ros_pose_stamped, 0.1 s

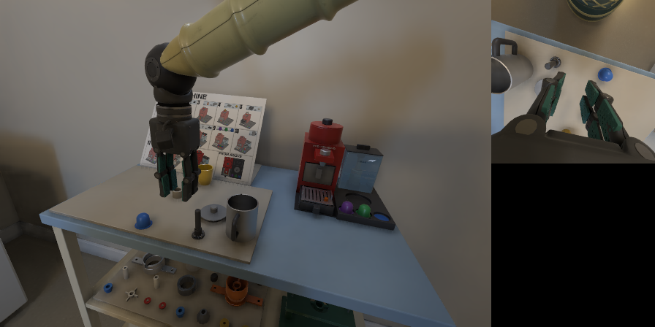R 661 -19 106, 0 -1 -100, 3 100 -1, 38. Camera 279 -238 341, 91 18 -38, 22 -97 7
pose: {position: {x: 0.6609, y: -0.0193, z: 0.1058}, orientation: {x: 0.016, y: 1.000, z: -0.004, w: 0.001}}
gripper: {position: 0.0384}

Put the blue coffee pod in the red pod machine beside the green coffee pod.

pose: {position: {x: 0.6466, y: 0.0264, z: 0.0863}, orientation: {x: 0.016, y: 1.000, z: -0.001, w: 0.001}}
